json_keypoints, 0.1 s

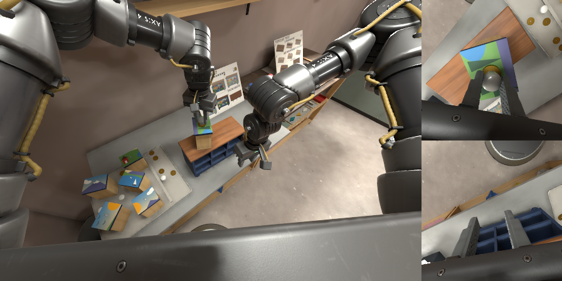R 374 -160 303, 0 0 -100, -34 94 0, 40. L 537 -1 373, 0 0 -100, 41 91 0, 26. Base. Camera 122 -6 795, 59 -5 -81, -8 -100 0
{"right": {"points": [373.5, -159.7, 423.1, 383.7, -188.2, 303.2, 363.6, -131.9, 303.0]}, "left": {"points": [537.3, -0.4, 493.0, 546.9, 20.5, 372.9, 527.8, -21.6, 373.0]}, "base": [0.0, 0.0, 0.000]}

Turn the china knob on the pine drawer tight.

{"right": {"points": [374.6, -159.9, 423.1, 384.7, -188.2, 303.2, 364.6, -132.0, 303.0]}, "left": {"points": [537.7, -0.7, 489.1, 545.9, 4.7, 369.1, 529.4, -6.5, 369.1]}}
